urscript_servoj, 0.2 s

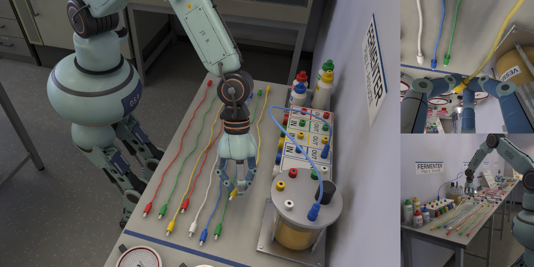R joints 26 41 89 -33 27 13, 539 -346 111, 19 -41 -89, 96 -12 26, 6, tips 0 -17 146, 6 6 142, -6 6 143. Torso joints 289. Base. Camera 602 -827 756, -23 69 -69, 95 31 -1
servoj([0.4458, 0.7208, 1.5479, -0.5700, 0.4660, 0.2197])
rq_move(243)
set_thumb([0.000, -0.017, 0.146])
set_index([0.006, 0.006, 0.142])
set_middle([-0.006, 0.006, 0.143])
set_torso([0.289])
set_base([0.000, 0.000, 0.0000])

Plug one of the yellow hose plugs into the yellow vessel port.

servoj([0.4612, 0.6564, 1.6639, -0.6581, 0.2962, 0.4155])
rq_move(244)
set_thumb([0.000, 0.005, 0.134])
set_index([-0.011, -0.006, 0.129])
set_middle([0.012, -0.008, 0.128])
set_base([0.000, 0.000, 0.0004])
